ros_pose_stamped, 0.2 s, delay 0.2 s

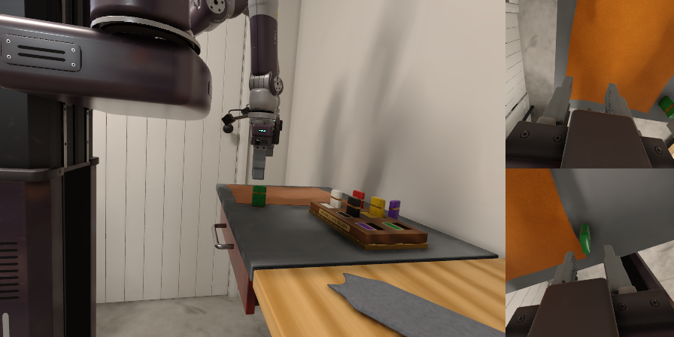R 287 68 889, 0 0 -100, -20 -98 0, 40. L 373 298 932, 0 0 -100, 0 -100 0, 48. Base. Camera 122 -559 978, 23 97 -12, 97 -23 7
right_pose: {position: {x: 0.2874, y: 0.0685, z: 0.8888}, orientation: {x: -0.995, y: 0.100, z: 0.000, w: 0.001}}
right_gripper: {position: 0.0401}
left_pose: {position: {x: 0.3728, y: 0.2979, z: 0.9315}, orientation: {x: -1.000, y: -0.002, z: -0.001, w: 0.000}}
left_gripper: {position: 0.0477}
base: {forward: 0.0000, left: 0.0000, turn_left: 0.000}

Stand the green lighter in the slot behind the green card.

right_pose: {position: {x: 0.2921, y: 0.0702, z: 0.8751}, orientation: {x: -0.994, y: 0.109, z: 0.001, w: 0.000}}
left_pose: {position: {x: 0.3729, y: 0.2979, z: 0.9315}, orientation: {x: -1.000, y: -0.003, z: -0.001, w: 0.001}}
base: {forward: 0.0001, left: 0.0000, turn_left: 0.000}
